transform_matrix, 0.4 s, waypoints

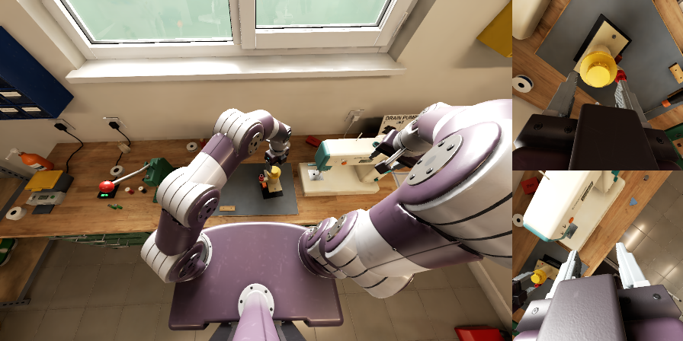R 306 -410 447, 27 -24 -93, -68 -74 -1, 56. L 439 -99 213, 1 -1 -100, -57 82 -1, 60. Base. Camera 10 -3 889, 52 -1 -86, -2 -100 0
right matrix: 0.685 -0.678 0.269 0.306 -0.634 -0.735 -0.239 -0.410 0.360 -0.007 -0.933 0.447; gripper: 0.056
left matrix: -0.823 -0.568 0.006 0.439 -0.568 0.823 -0.005 -0.099 -0.002 -0.007 -1.000 0.213; gripper: 0.060
base: 0.000 0.000 0.000

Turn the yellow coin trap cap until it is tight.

right matrix: 0.684 -0.678 0.269 0.306 -0.634 -0.735 -0.239 -0.410 0.360 -0.007 -0.933 0.447
left matrix: -0.822 -0.569 0.001 0.439 -0.569 0.822 -0.003 -0.099 0.002 -0.003 -1.000 0.219
